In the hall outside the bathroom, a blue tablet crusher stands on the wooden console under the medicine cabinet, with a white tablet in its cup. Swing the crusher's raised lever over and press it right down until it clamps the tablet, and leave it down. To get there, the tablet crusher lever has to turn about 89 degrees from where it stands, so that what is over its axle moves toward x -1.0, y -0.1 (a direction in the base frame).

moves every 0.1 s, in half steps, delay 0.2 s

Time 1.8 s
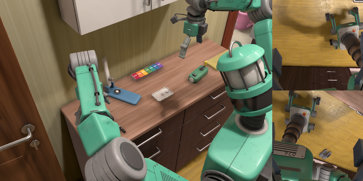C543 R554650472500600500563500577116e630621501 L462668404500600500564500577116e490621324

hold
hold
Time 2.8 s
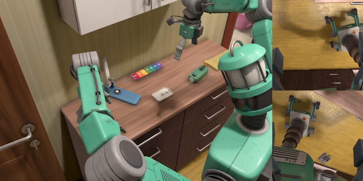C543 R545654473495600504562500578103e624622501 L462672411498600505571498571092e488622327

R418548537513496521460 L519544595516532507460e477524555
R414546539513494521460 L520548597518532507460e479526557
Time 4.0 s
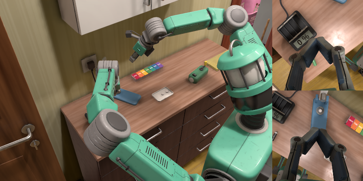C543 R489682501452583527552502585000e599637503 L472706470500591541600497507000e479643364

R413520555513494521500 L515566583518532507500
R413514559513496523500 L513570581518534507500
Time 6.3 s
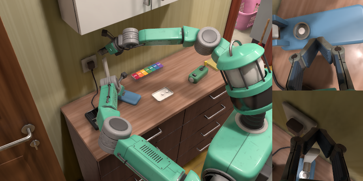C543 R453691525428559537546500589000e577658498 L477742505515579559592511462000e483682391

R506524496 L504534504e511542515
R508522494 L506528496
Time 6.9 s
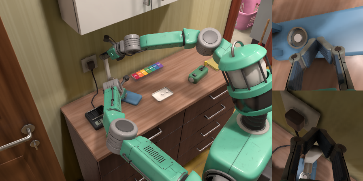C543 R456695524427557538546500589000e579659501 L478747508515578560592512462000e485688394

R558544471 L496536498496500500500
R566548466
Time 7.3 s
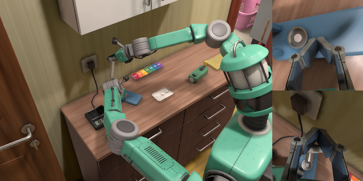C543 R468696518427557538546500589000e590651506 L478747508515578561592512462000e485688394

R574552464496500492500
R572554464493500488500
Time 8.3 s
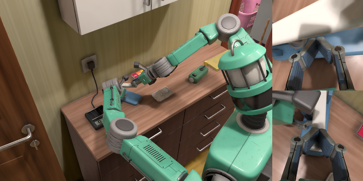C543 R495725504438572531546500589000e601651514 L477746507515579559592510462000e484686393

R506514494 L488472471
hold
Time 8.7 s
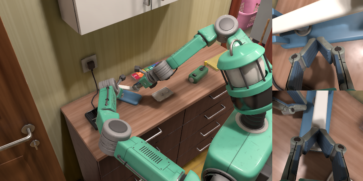C543 R496729503440574531546500589000e600652514 L474742502515579559592511462000e480681388

R502506498
R502512498
R502514498
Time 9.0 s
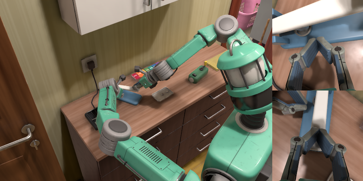C543 R496729503440574531546500589000e600652514 L474742502515579559592511462000e480682388

R502510498
hold
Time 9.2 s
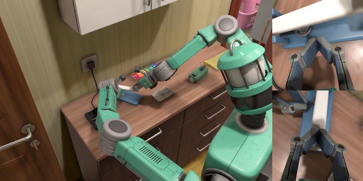C543 R496730503440574531546500589000e600653514 L474742502515579559592511462000e480682388

hold
hold
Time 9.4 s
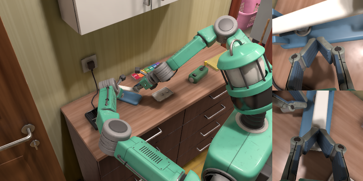C543 R496731503440574531546500589000e600653514 L474742502515579559592511462000e480682388

R500472498500500498540 L497476482500500500540
R502442498500500498540 L492456466500500500540
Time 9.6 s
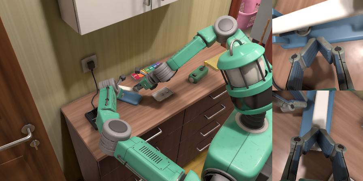C543 R496731503440574531546500589000e600653514 L474742502515579559592511462000e480682388

R508416500500500500540e524466495 L488442457502500500540e474472459
R520418501500500500540e534470500 L489446455500500500540e478476461
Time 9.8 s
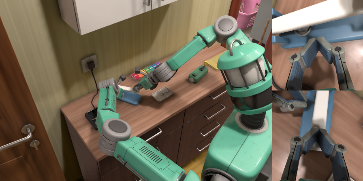C543 R496728504440574530546500589000e602650513 L474739501515579559592511462000e478678384

R533420508500500500540e546468503 L488448457500500500540
R543422514500500500540e554468505 L490448461500500500540
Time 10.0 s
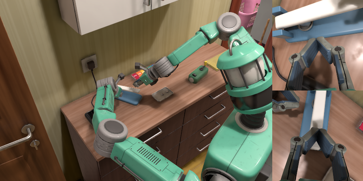C543 R498720504440574530546500589009e606646513 L472734496515579560592511462004e475674379

R545432513500500500535e552476507 L492454466500500500540
R541450510e544486507 L495464474500500500527
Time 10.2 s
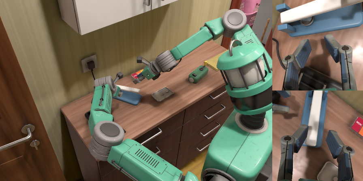C543 R501712505440574530546500589046e612642514 L471729492514579559592511462047e473671375

R524474507 L497480484
hold
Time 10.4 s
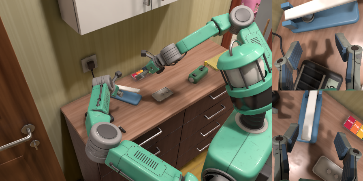C543 R506705506440574530546500589080e618640515 L470724489514579560592512463078e472668372

hold
R500496498
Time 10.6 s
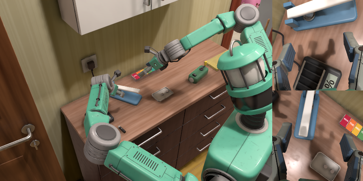C543 R508703507440574530545500589080e619640515 L470723488514579560592511463080e472668371

hold
hold
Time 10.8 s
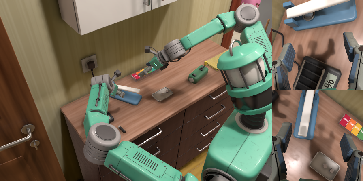C543 R508703507440574530546500589080e619640515 L470723488514579559592511463080e472668371

hold
L500498498
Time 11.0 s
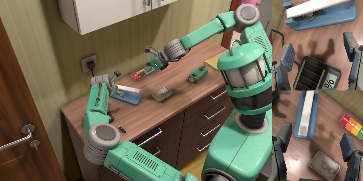C543 R508703507440574530546500589080e619640515 L470723488514579559592511463080e472668371

hold
hold
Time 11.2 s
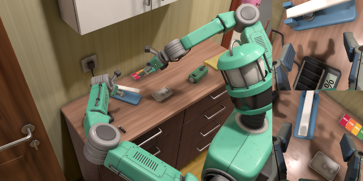C543 R508703507440574530546500589080e619640515 L470723488514579559592511463080e472668371

hold
hold
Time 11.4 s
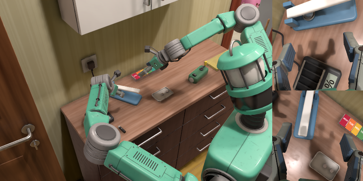C543 R508703507440574530546500589080e619640515 L470723488514579559592511463080e472668371

hold
hold
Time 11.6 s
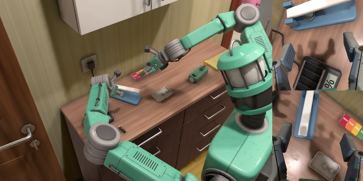C543 R508703507440574530546500589080e619640515 L470723488514579559592511463080e472668371

hold
hold
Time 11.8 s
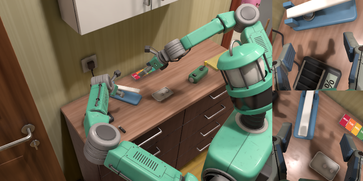C543 R508703507440574530546500589080e619640515 L470723488514579559592511463080e472668371

done
